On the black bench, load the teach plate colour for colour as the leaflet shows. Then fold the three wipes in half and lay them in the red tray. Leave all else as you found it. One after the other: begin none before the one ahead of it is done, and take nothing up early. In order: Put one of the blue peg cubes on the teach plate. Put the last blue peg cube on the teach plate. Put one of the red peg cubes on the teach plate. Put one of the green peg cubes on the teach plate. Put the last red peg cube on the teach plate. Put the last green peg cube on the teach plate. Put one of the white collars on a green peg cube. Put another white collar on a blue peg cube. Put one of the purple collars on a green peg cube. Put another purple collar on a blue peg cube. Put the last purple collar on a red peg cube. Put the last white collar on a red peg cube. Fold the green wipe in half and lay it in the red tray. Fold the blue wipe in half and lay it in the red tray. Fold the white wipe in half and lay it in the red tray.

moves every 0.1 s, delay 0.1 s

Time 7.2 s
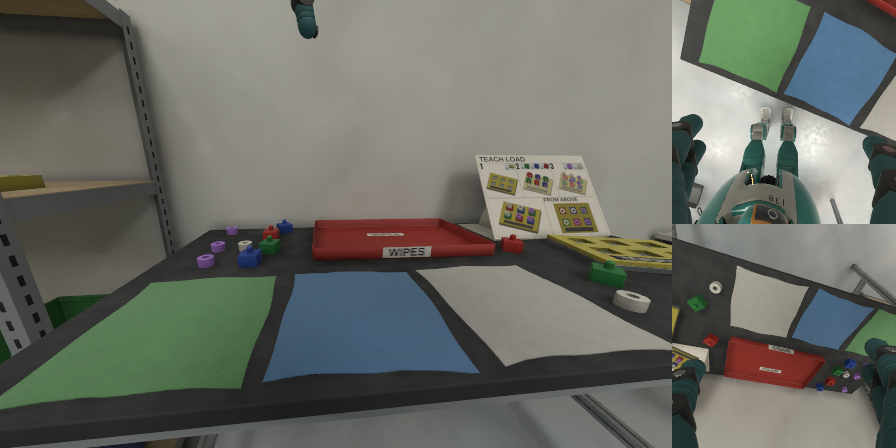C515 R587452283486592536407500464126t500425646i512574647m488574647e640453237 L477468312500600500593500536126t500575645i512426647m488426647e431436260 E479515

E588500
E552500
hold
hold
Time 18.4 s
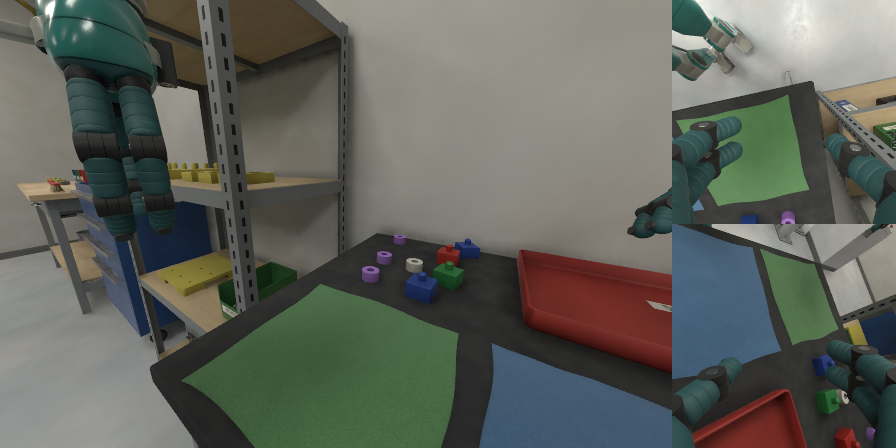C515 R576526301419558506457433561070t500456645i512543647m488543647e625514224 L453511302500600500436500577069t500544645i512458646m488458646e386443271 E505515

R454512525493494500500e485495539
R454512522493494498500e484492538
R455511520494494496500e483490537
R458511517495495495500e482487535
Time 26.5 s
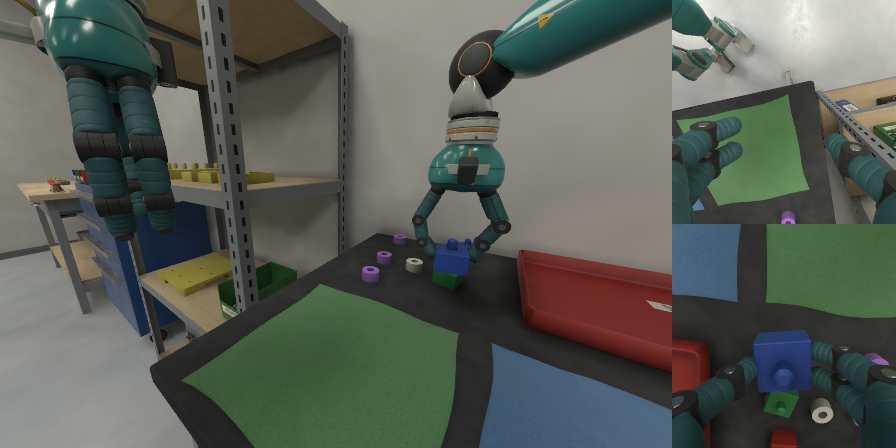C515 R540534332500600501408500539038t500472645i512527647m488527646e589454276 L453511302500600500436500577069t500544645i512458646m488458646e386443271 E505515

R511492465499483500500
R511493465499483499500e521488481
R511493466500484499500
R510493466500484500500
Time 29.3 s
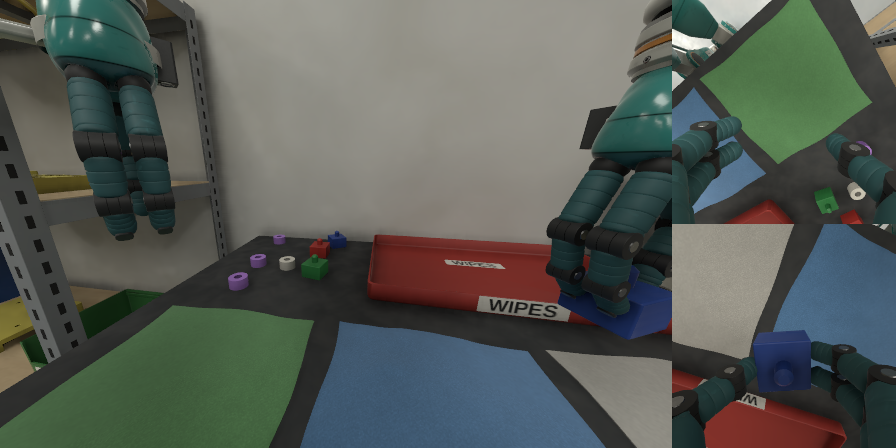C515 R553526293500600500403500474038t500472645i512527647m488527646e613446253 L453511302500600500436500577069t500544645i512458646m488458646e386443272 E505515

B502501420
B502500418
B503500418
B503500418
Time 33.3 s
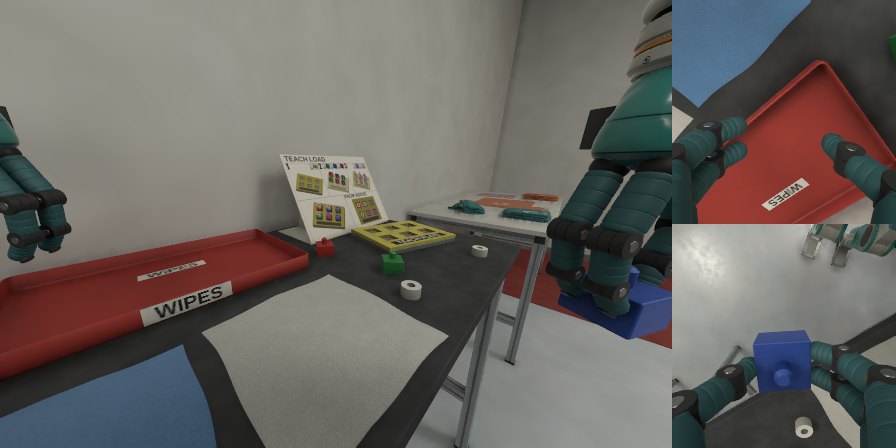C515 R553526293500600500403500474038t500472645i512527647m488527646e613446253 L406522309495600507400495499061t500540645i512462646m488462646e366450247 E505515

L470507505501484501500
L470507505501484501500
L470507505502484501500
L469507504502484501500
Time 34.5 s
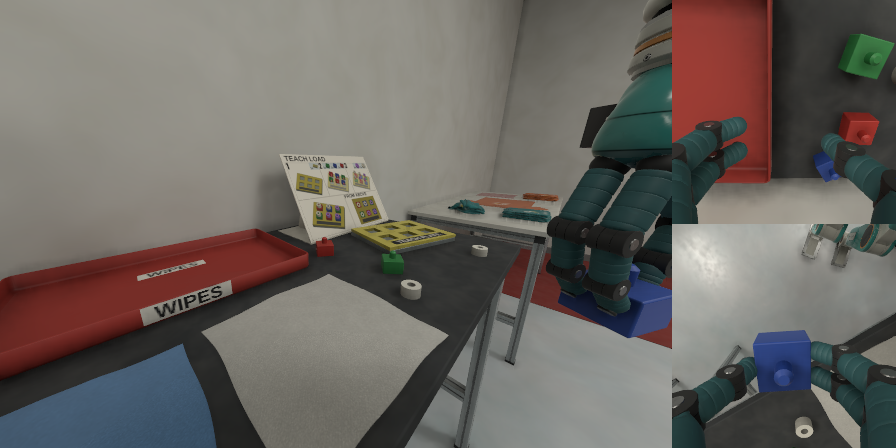C515 R553526293500600500403500474038t500472645i512527647m488527646e613446253 L367530315488599507426496433061t500540645i512462646m488462646e362453240 E505515

L471506505501484500500
L470507504502483500500
L469507505502484501500
L469507505502484501500
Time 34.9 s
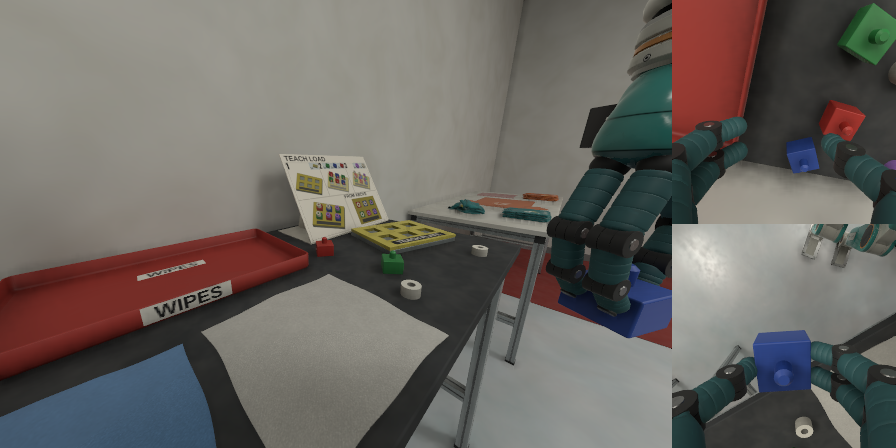C515 R553526293500600500403500474038t500472645i512527647m488527646e613446253 L352533317486599506448498415061t500540645i512462646m488462646e362454242 E505515

L471506505502484501500
L472506504501485501500
L475505504501487501500
L481504503501490501500
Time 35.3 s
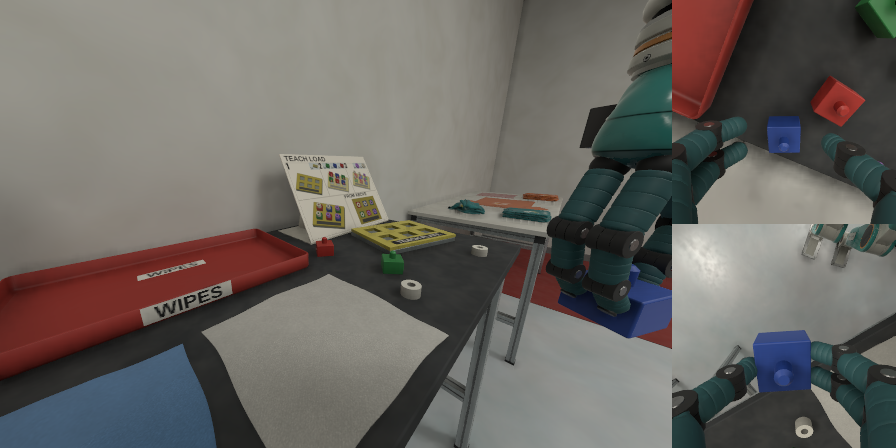C515 R553526293500600500403500474038t500472645i512527647m488527646e613446253 L339536319484599504469499405061t500540645i512462646m488462646e363456246 E505515

L487503502501493501500
L493501501501496500500
hold
hold
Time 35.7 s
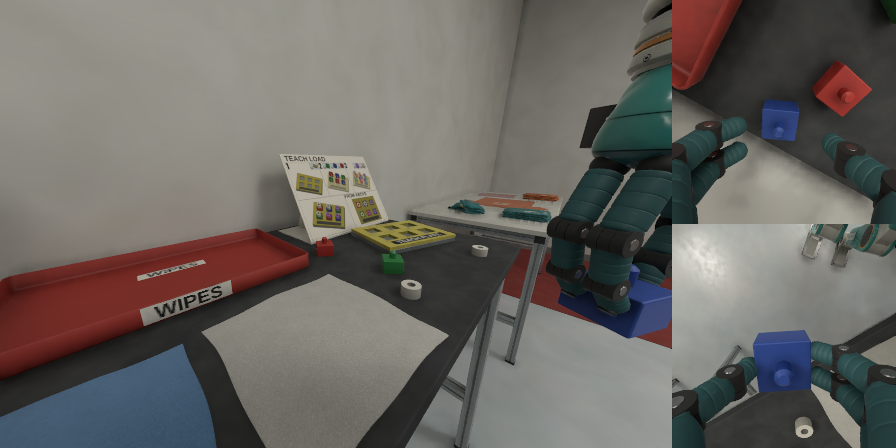C515 R553526293500600500403500474038t500472645i512527647m488527646e613446253 L334537320483599504478500402061t500540645i512462646m488462646e364458249 E505515

hold
L498504501500501501500
L496508501
L494512501500502500500
L493515502500503500500
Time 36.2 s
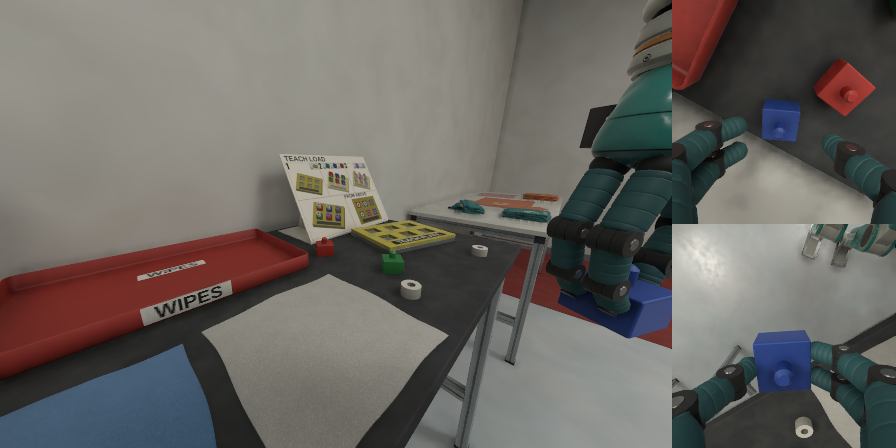C515 R553526293500600500403500474038t500472645i512527647m488527646e613446253 L334539320483598504477500403061t500540645i512462646m488462646e364459250 E505515

L493515502
L494514503500502500500
L495510502
L497507501500501500500
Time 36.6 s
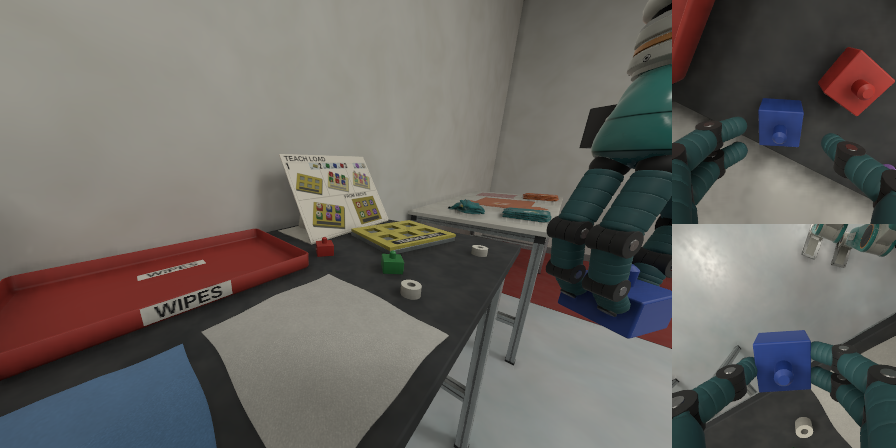C515 R553526293500600500403500474038t500472645i512527647m488527646e613446253 L331544321483598504474500403061t500540645i512462646m488462646e365462253 E505515

L498504500
hold
hold
L500503500t500497500i500503500m500503500
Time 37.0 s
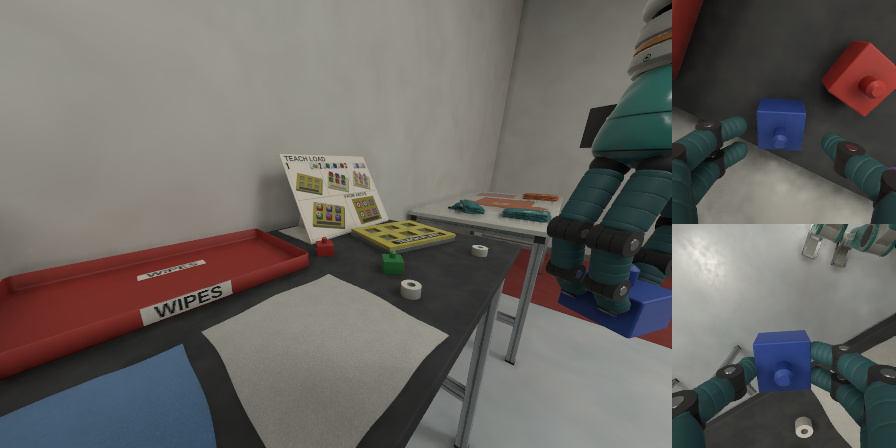C515 R553526293500600500403500474038t500472645i512527647m488527646e613446253 L330547321483598504473500404061t500540645i512462646m488462646e365463254 E505515

L500506500t500494500i500504500m500504500
L499509501501500500500t500497500i500502500m500502500
L499511501t500493499i500505500m500505500
L500509501t500501500i500500501m500500501
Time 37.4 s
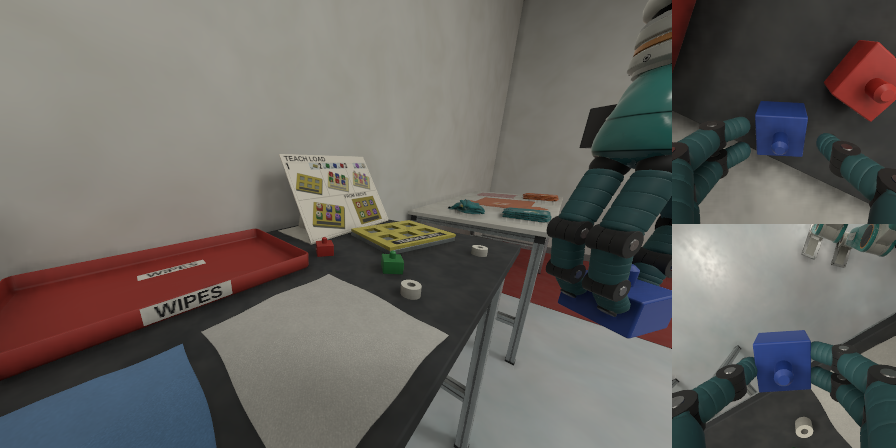C515 R553526293500600500403500474038t500472645i512527647m488527646e613446253 L329550321483598505473500404054t500536645i512464646m488464646e365464254 E505515

L500507501i500499500m500499500
hold
Li500499500m500499500
hold
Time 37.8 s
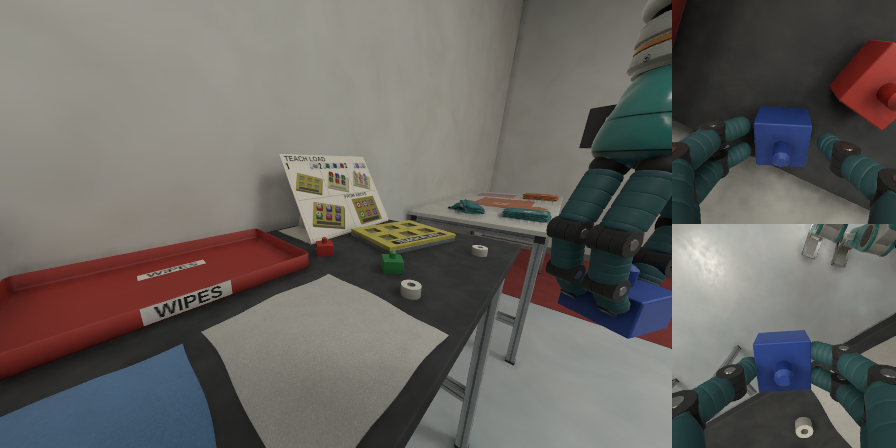C515 R553526293500600500403500474038t500472645i512527647m488527646e613446253 L329553321483598505473500404055t500536645i512464647m488464647e366466255 E505515

hold
Lt500496500i500504500m500504500
Lt500495500i500505500m500505500
Lt500495500i500505500m500505500
Lt500495500i500505500m500505500
Lt500495500i500505500m500505500
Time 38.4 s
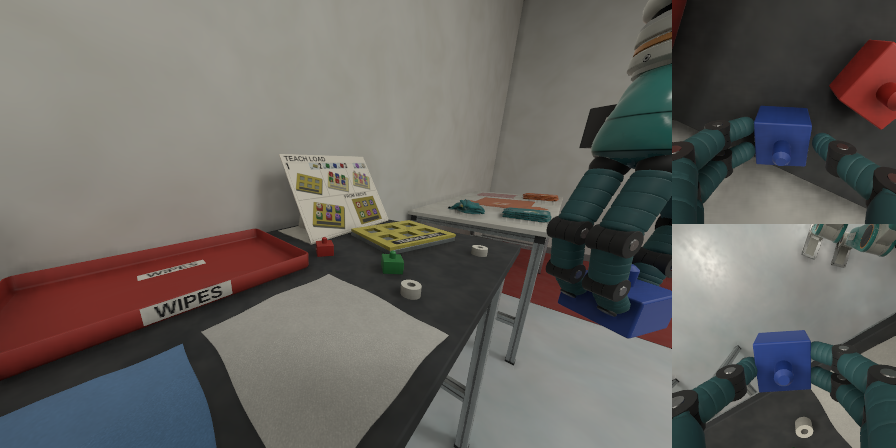C515 R553526293500600500403500474038t500472645i512527647m488527646e613446253 L329552322483598505473500404046t500532645i512469647m488469647e366466255 E505515

Lt500495500i500505500m500505500
Lt500499500i500501500m500501500
Lt500492498i500506498m500506498
Lt500485496i500512497m500512497
Lt500480494i500515496m500515496
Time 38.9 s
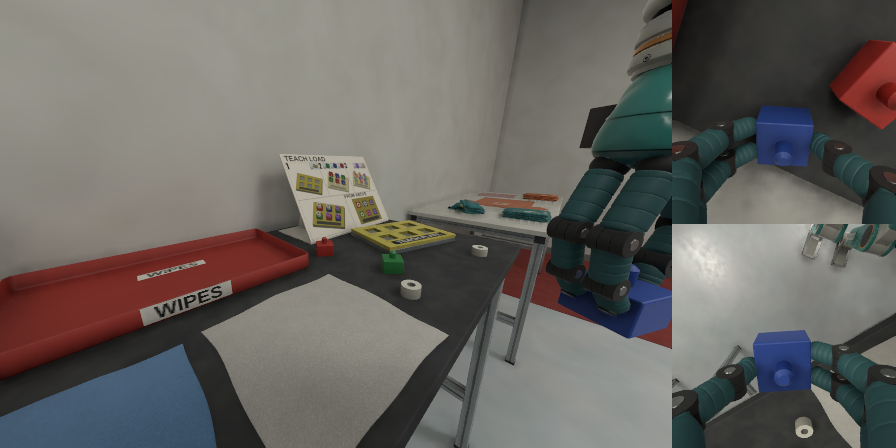C515 R553526293500600500403500474038t500472645i512527647m488527646e613446253 L329552322483598505473500404040t500529645i512472647m488472647e366466255 E505515

hold
Lt500480493i500516496m500516496
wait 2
L502491498
L504480496e498485491
L506468494
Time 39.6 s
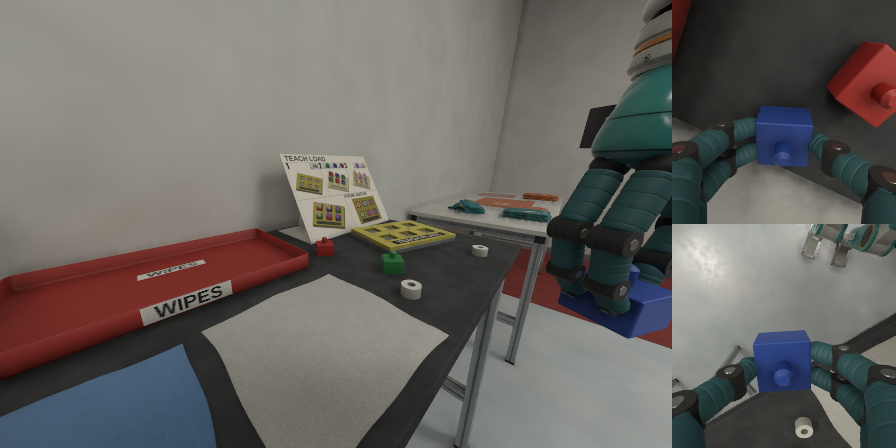C515 R553526293500600500403500474038t500472645i512527647m488527646e613446253 L330550321483598505473500404038t500527645i512472646m488472646e365465254 E505515

L510462492500501500500
L517465492500502500500
L524473493499504500500
L526484494499509500500
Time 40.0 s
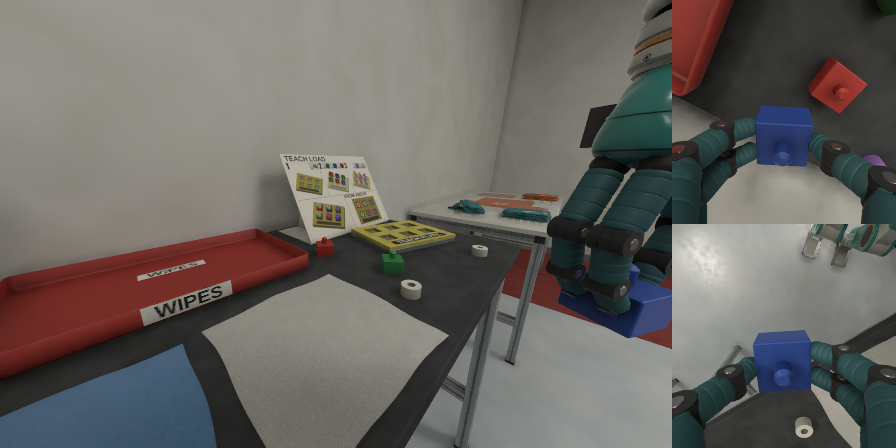C515 R553526293500600500403500474038t500472645i512527647m488527646e613446253 L336535318483598506470501404038t500527645i512472646m488472646e363457246 E505515

L527492495500514500500
L532496495500517499500
L537498494500517499500
L540498494500517500500
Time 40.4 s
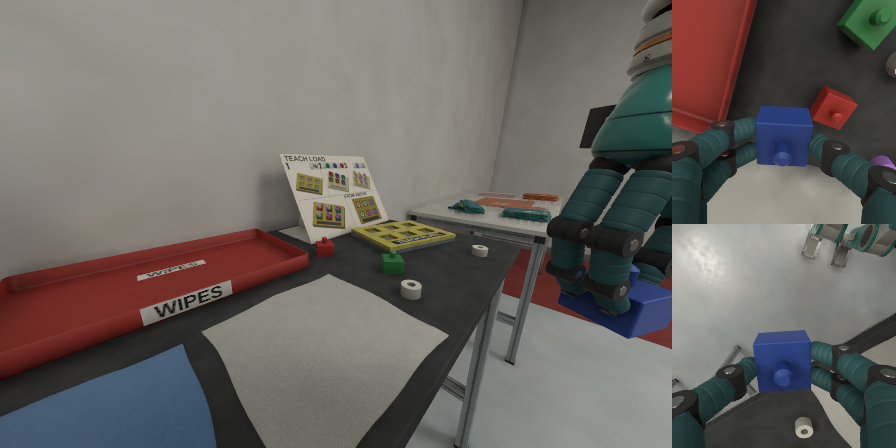C515 R553526293500600500403500474038t500472645i512527647m488527646e613446253 L349532316484598509451500413038t500527645i512472646m488472646e361454239 E505515

L540497494499517500500
L540498494499516499500
L540498494500516499500
L540498494500517500500
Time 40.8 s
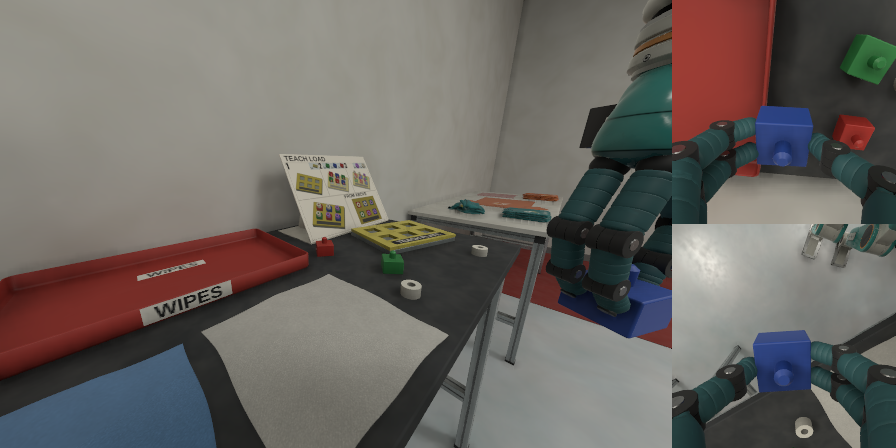C515 R553526293500600500403500474038t500472645i512527647m488527646e613446253 L367531313487598513430500428038t500527645i512472646m488472646e361453236 E505515

L540497494500517500500
L540498494499517499500
L539498494499516499500
L539498494500516500500
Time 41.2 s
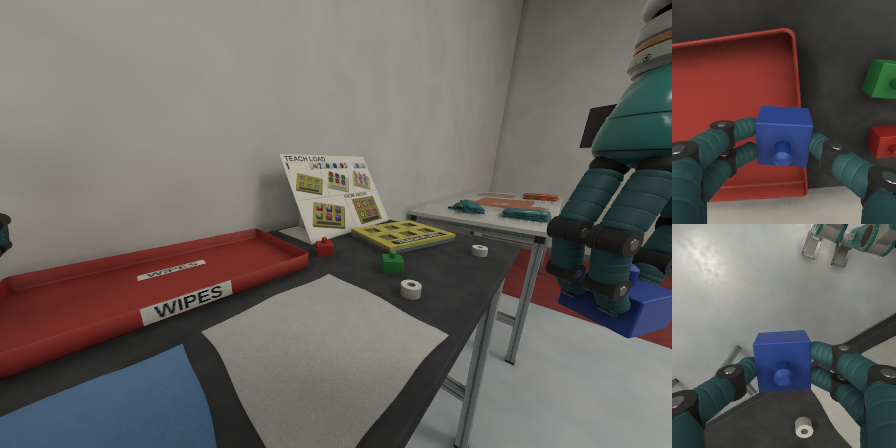C515 R553526293500600500403500474038t500472645i512527647m488527646e613446253 L384530311491598515414500449038t500527645i512472646m488472646e361453236 E505515

L540497493500517500500e504496508
L540497493500517499500e505496511
L539497494500517499500e506497513
L539499494499517500500e507497517
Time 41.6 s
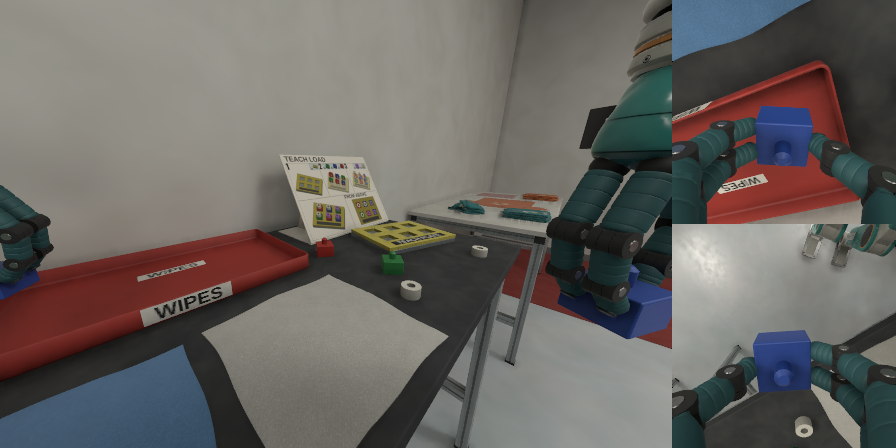C515 R553526293500600500403500474038t500472645i512527647m488527646e613446253 L402529308495598517404500472038t500527645i512472646m488472646e362452240 E505515

L540498495500516500500
L540497494500516500500
L539498494499517500500
Ri500485496m500485495 L539497494500517499500
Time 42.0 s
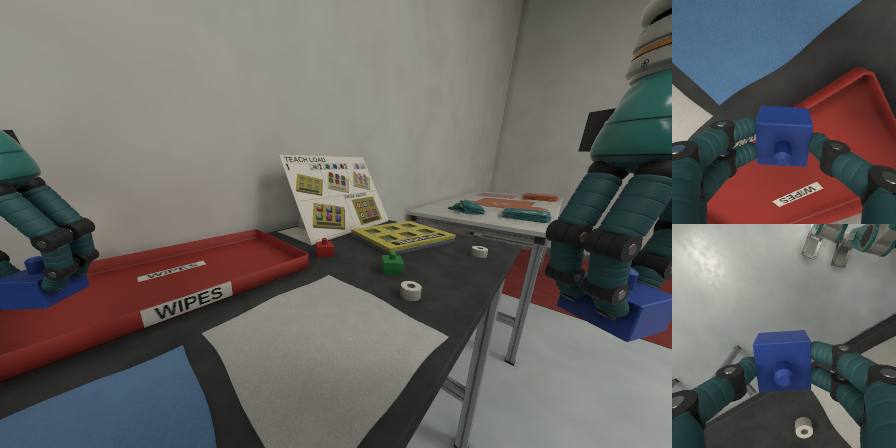C515 R553526293500600500403500474038t500472645i512527647m488527646e613446253 L420528306499598518400499497038t500527645i512472646m488472646e366451248 E505515

L539498494500517499500
L539498494500516500500e516494524
L539497494500516500500
L536497495500515500500
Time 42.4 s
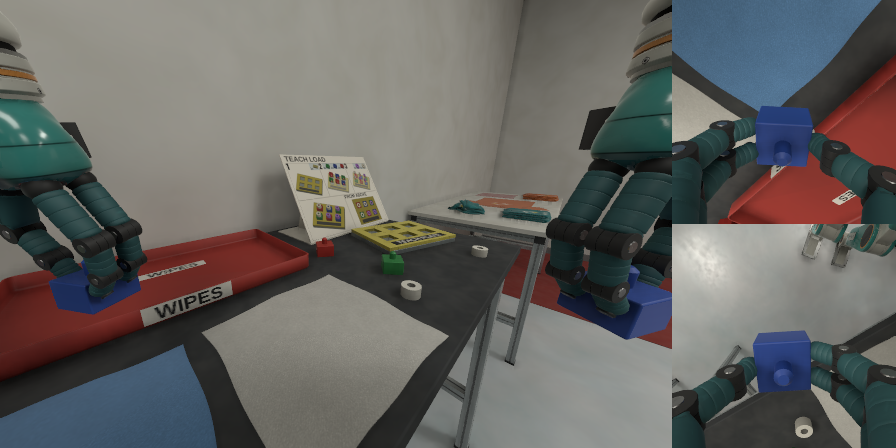C515 R553526293500600500403500474038t500471645i512527647m488527646e613446253 L438527304503598517403499523038t500527645i512472646m488472646e372449258 E505515

L532497496500514499500
L525499496499511499500
L517499497499507500500
L509499499500504500500
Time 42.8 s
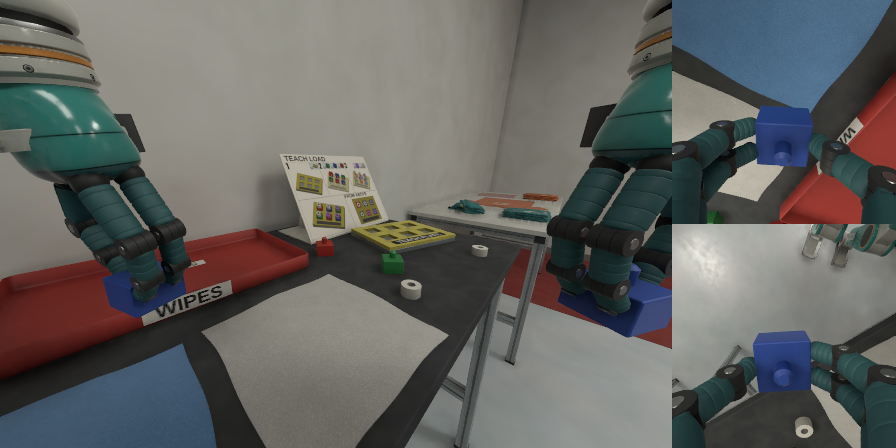C515 R553526293500600500403500474038t500471645i512527647m488527646e613446253 L450526302507599515409500541038t500527645i512472646m488472646e379448267 E505515

hold
hold
hold
hold
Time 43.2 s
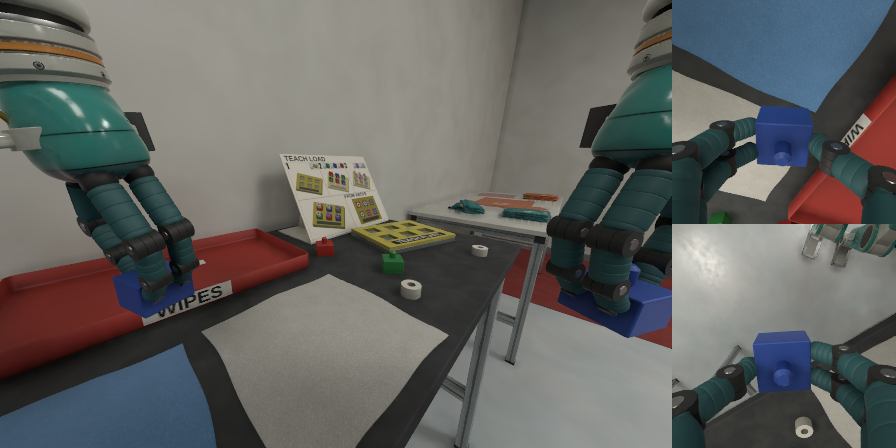C515 R553526293500600500403500474038t500471645i512527647m488527646e613446253 L452526302507599516410500543038t500527645i512472646m488472646e380448269 E505515

hold
B501499501
B502497502
B504494503
B506491505
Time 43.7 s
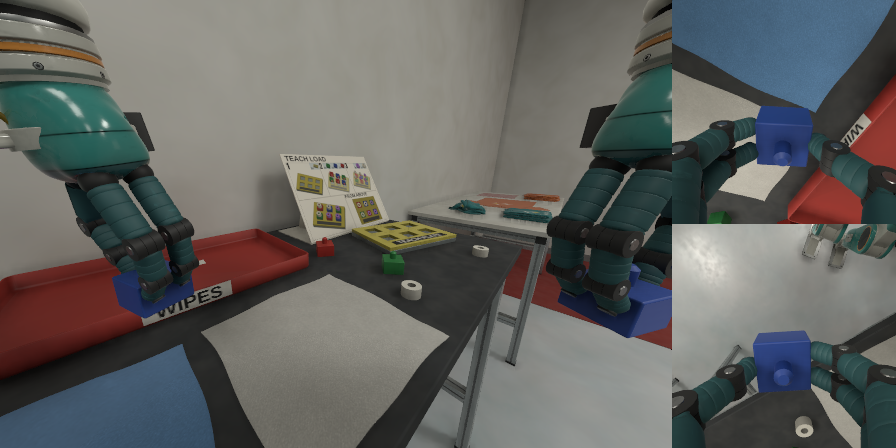C515 R553526293500600500403500474038t500471645i512527647m488527646e613446253 L452526302507599516410500543038t500527645i512472646m488472646e380448268 E505515

B507489506
B508487507
B510484509
B512482510
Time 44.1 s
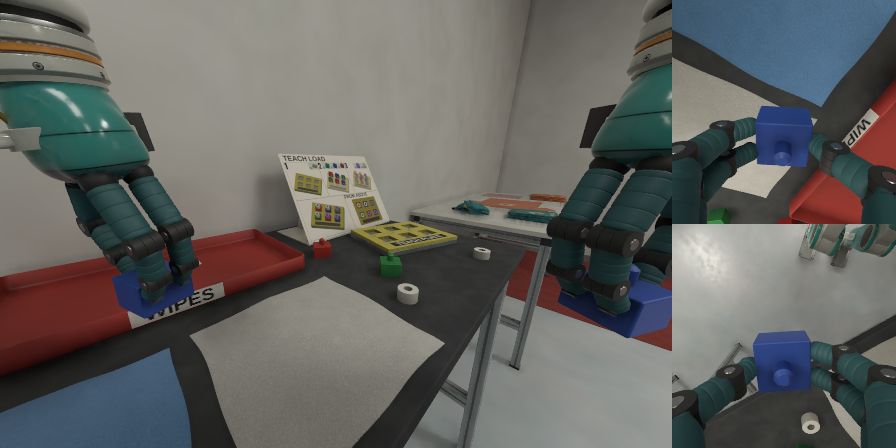C515 R553526293500600500403500474038t500471645i512527647m488527646e613446253 L452526302507599516410500543038t500527645i512472646m488472646e380448268 E505515

B514480511
B515478512
B516476514
B517474515
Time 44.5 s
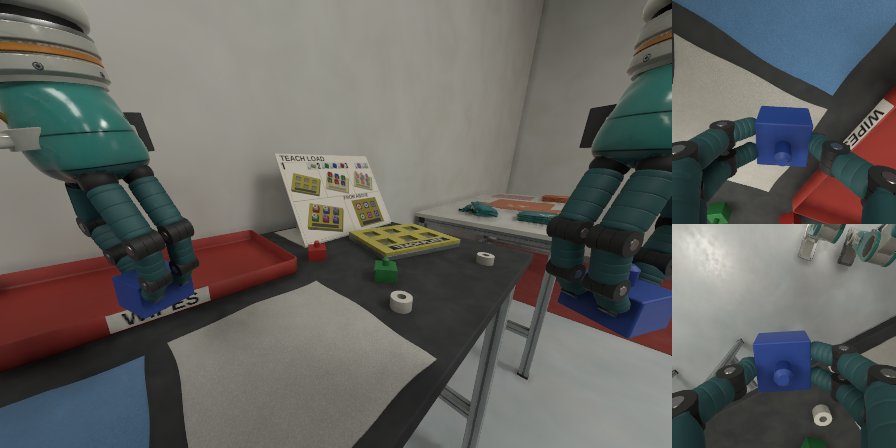C515 R553526293500600500403500474038t500471645i512527647m488527646e612446252 L452526302507599516410500543038t500527645i512472646m488472646e379448268 E505515

B518472516
B519471516
B521469517
B522468518
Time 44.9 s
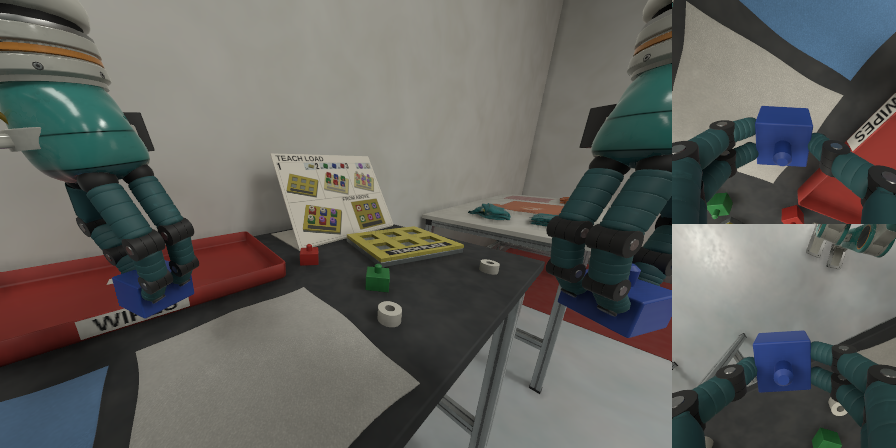C515 R553526293500600500403500474038t500471645i512527647m488527646e611446252 L452526302507599516410500543038t500527645i512472646m488472646e379448268 E505515

B523466519
B523465520
B524464520
B525463521
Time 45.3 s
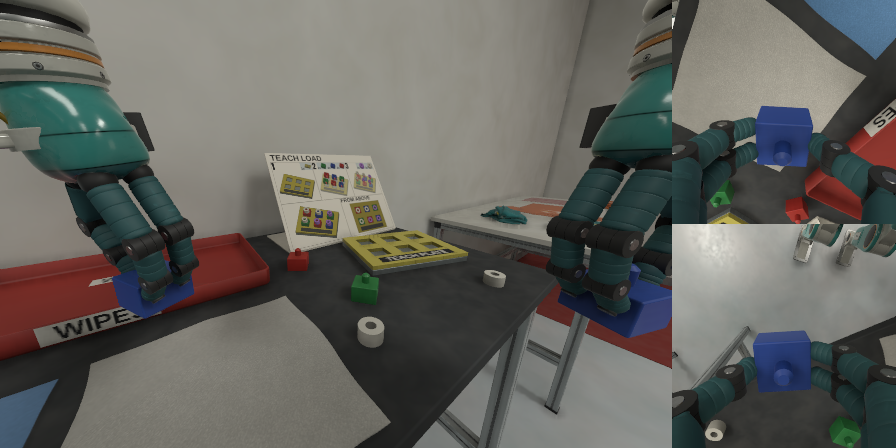C515 R553526293500600500403500474038t500471645i512527647m488527646e611446251 L452526302507599516410500543038t500527645i512472646m488472646e379448268 E505515

B526463521
B526462522
B526461522
B526461522
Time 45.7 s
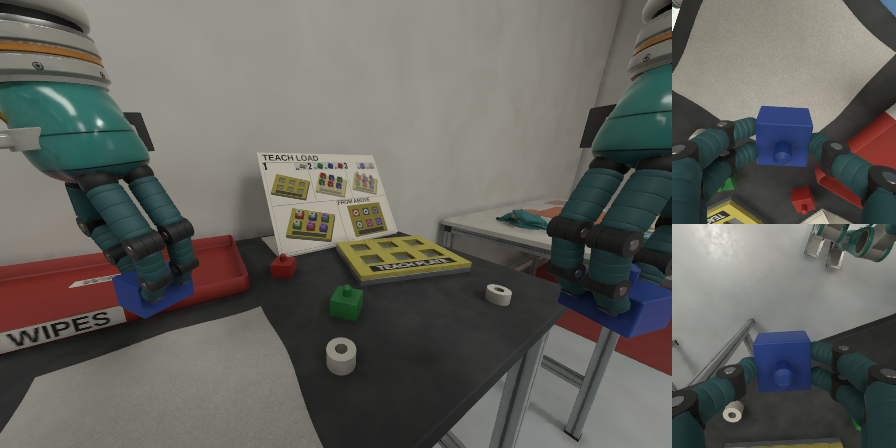C515 R553526293500600500403500474038t500471645i512527647m488527646e611446251 L452526302507599516410500543038t500527645i512472646m488472646e379448268 E505515

B526461521
B526461522
B526461522
B526462522
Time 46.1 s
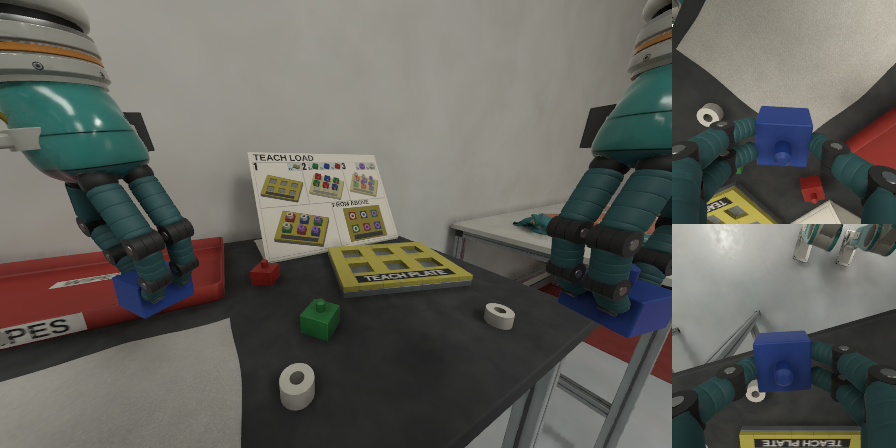C515 R553526293500600500403500474038t500471645i512527647m488527646e611446251 L452526302507599516410500543038t500527645i512472646m488472646e378448268 E505515

B526462521
B526462521
B525463521
B524464520
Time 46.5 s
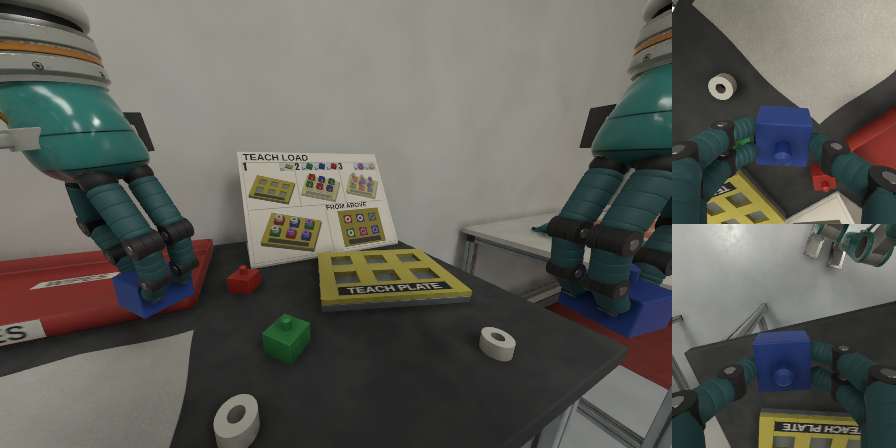C515 R553526293500600500403500474038t500471645i512527647m488527646e611446251 L452526302507599516410500543038t500527645i512472646m488472646e378448268 E505515

B523465520
B522467519
B522468518
B521469517
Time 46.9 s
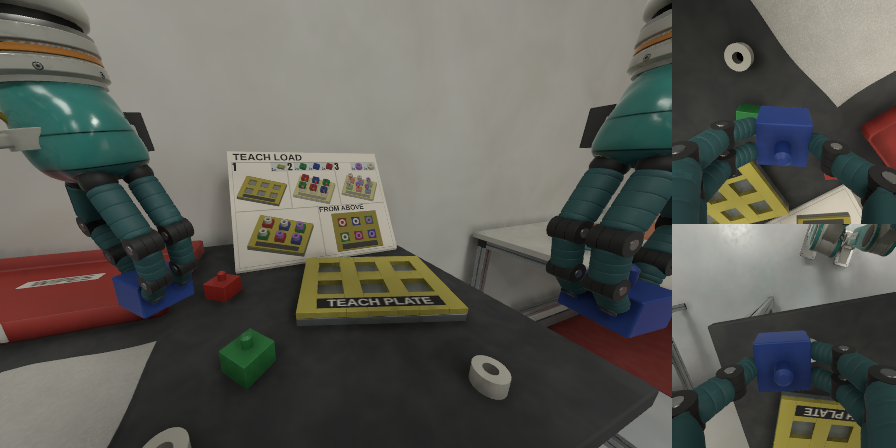C515 R553526293500600500403500474038t500471645i512527647m488527646e611446252 L452526302507599516410500543038t500527645i512472646m488472646e379448268 E505515

B520471517
B518473516
B517474514
B516476513
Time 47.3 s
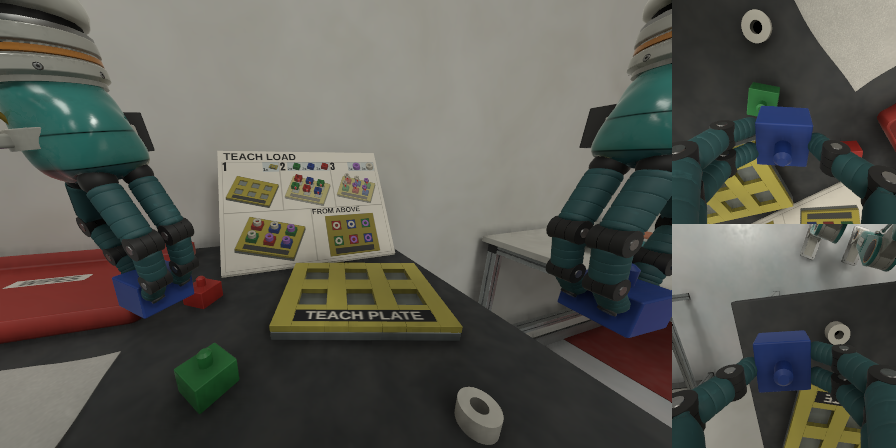C515 R553526293500600500403500474038t500471645i512527647m488527646e611446252 L452526302507599515410500543038t500527645i512472646m488472646e379448268 E505515

B515478512
L500500500 B513480511
B511482510
B510485509
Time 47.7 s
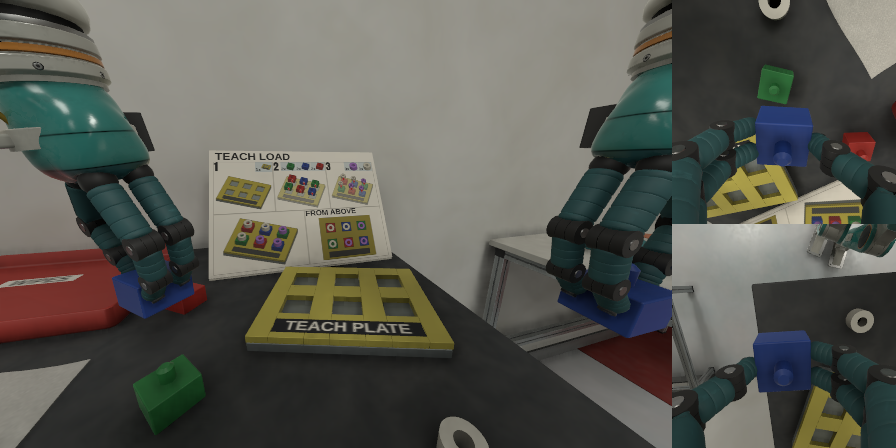C515 R553526293500600500403500474038t500471645i512527647m488527646e612446252 L452526302507599515410500543038t500527645i512472646m488472646e379448268 E505515

B509487507
B507489506
B505491505
B504494503
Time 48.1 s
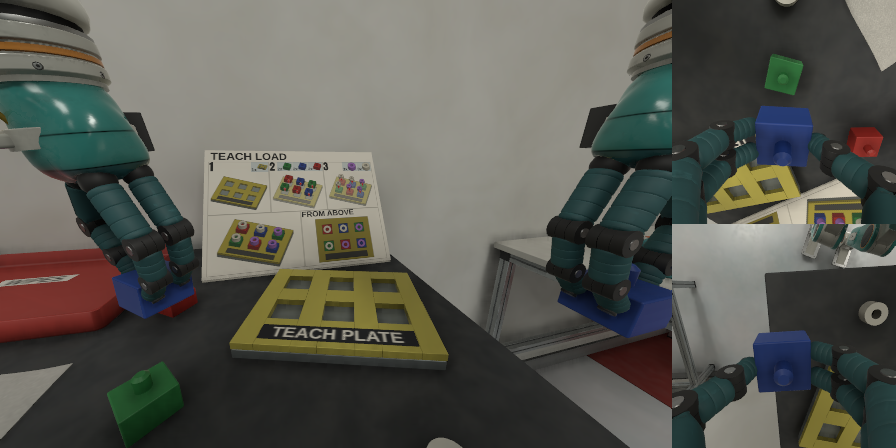C515 R553526293500600500403500474038t500471645i512527647m488527646e612446253 L452526302507599515410500543038t500527645i512472646m488472646e380448268 E505515

B502497502
hold
hold
hold
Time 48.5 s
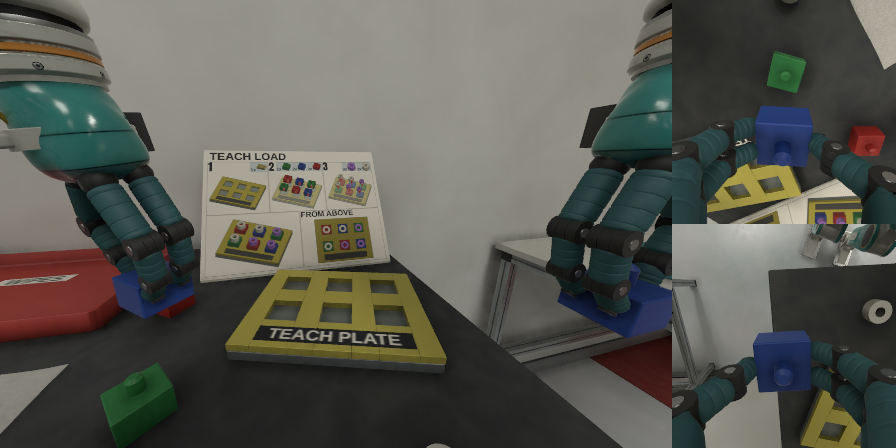C515 R553526293500600500403500474038t500471645i512527647m488527646e613446253 L452526302507599515410500543038t500527645i512472646m488472646e380448268 E505515

hold
hold
hold
hold
R493502505500502500500
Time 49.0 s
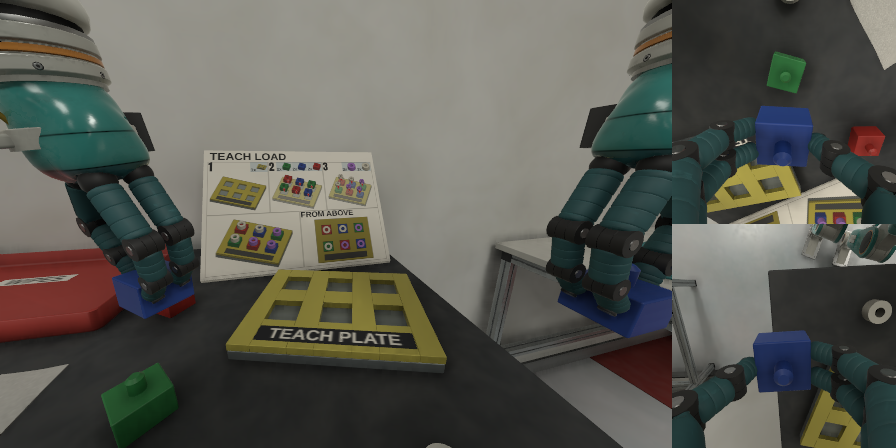C515 R553526293500600500403500474038t500471645i512527647m488527646e613446253 L452526302507599516410500543038t500527645i512472646m488472646e380448268 E505515

R486504511500504500500
R478506517500505500500
R472507521500506500500
R470508522500507500500
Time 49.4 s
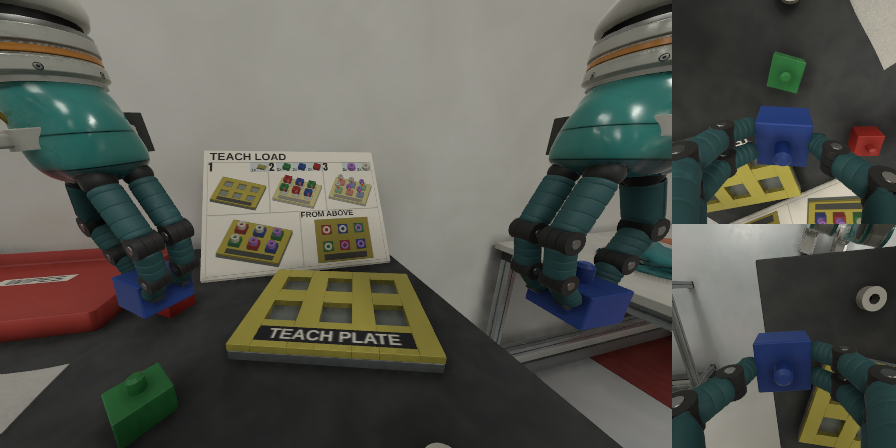C515 R547527298500600500402500479038t500471645i512527647m488527646e608447260 L452526302507599516410500543038t500527645i512472646m488472646e380448268 E505515

R469508523500508501500
R469509523500508501500
R470509523500508500500
R470508523500507500500
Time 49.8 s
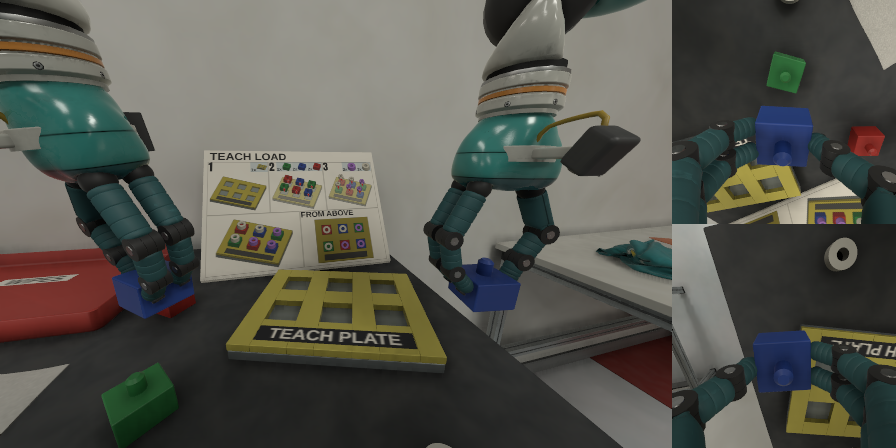C515 R533531308500600500400500490038t500471645i512527647m488527646e595450271 L452526302507599516410500543038t500527645i512472646m488472646e380448268 E505515

R470508522501507501500
R472508520501507501500
R475506518500506500500
R481505515500505500500
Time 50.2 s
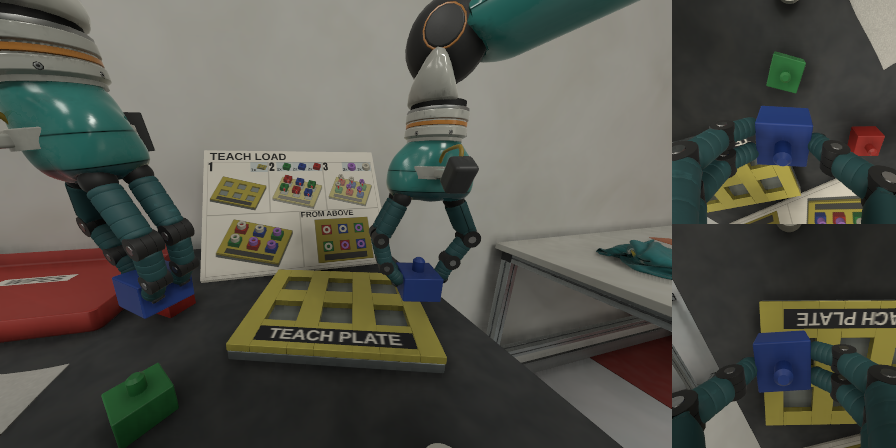C515 R521535317500600500400500502038t500471645i512527647m488527646e582454279 L452526302507599516410500543038t500527645i512472646m488472646e380448268 E505515

R487504510
R494502505501502500500
hold
hold
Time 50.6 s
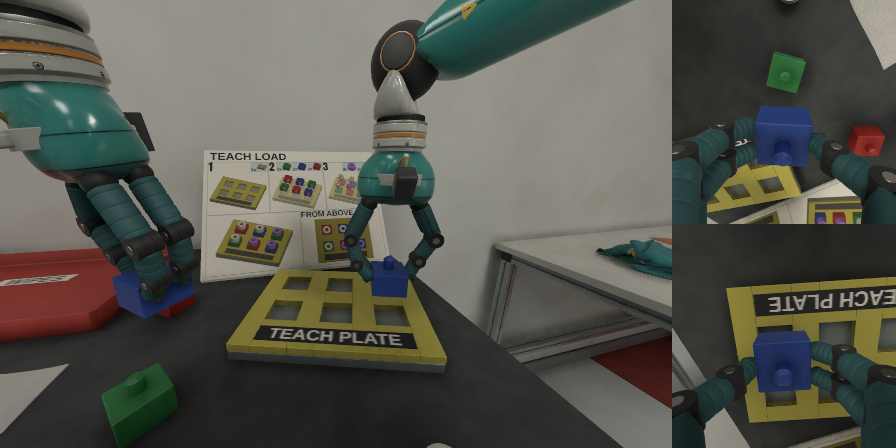C515 R514537322500600500400500507038t500471645i512527647m488527646e574457282 L452526302507599516410500543038t500527645i512472646m488472646e380448268 E505515

hold
R501503501
R502508502500499500500
R504513502
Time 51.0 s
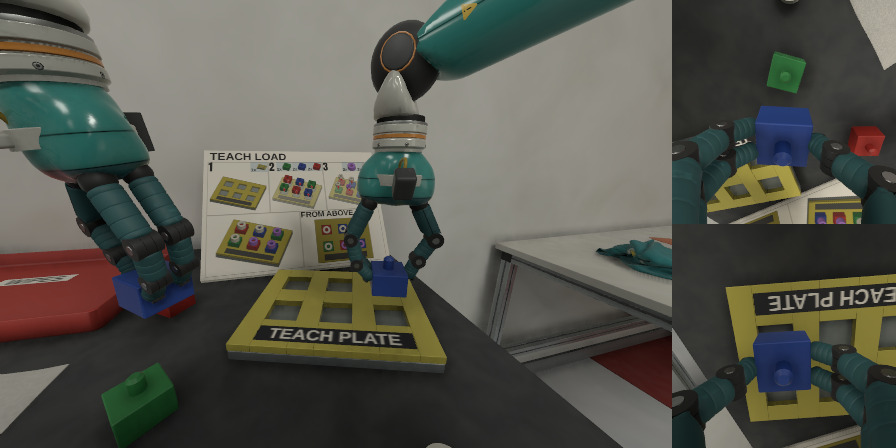C515 R515537322500600500400500507038t500471645i512527647m488527646e574457282 L452526302507599516410500543038t500527645i512472646m488472646e380448268 E505515

R505515502500499500500t500521493m500486496
R504515502500499500500
R502515501
R501511501
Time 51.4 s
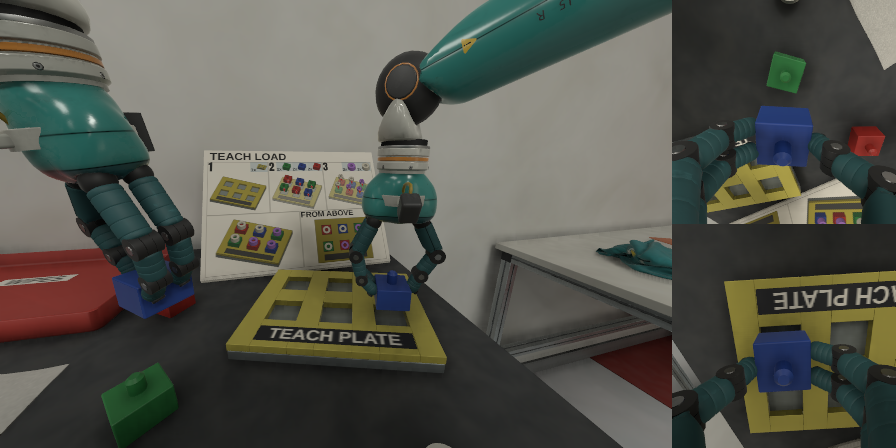C515 R516544323500600500400500505038t500472645i512527647m488527646e575460283 L452526302507599516410500543038t500527645i512472646m488472646e380448268 E505515

R500508501
R500504500
hold
hold
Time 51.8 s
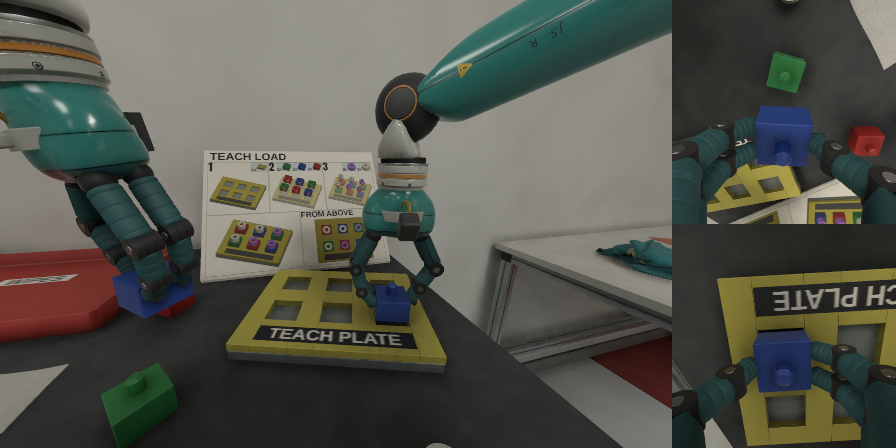C515 R516547323500600500400500505038t500472645i512527647m488527646e574463283 L452526302507599516410500543038t500527645i512472646m488472646e380448268 E505515

hold
R501500500
R501501500
R500502500
R500503500
